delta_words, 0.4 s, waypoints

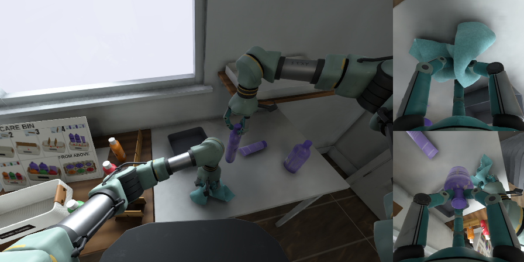R 154 428 430, 0 100 0, -74 0 -67, 20, tips 0 -17 146, 16 9 146, -16 10 146. L 49 663 322, 1 100 0, -94 1 -34, 12, tips 0 17 145, 16 -7 146, -7 -3 146. Base. Head -3 46. Camera 723, 0 72 69, 100 0 0

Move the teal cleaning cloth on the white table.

R up 1 close 15t498521488i471487481m533483475 L up 87 near 1 tipaway 0 open 4t500478487i469516477m530516474 B500500500 E501500
